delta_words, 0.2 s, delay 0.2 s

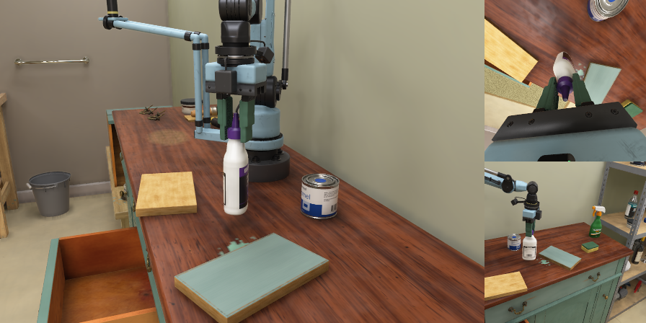R -11 187 733, 0 100 0, 89 0 -45, 30. Camera 369, 0 31 95, 100 0 0

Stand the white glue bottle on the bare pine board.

R left 33 up 6 away 31 ccw 5 close 6
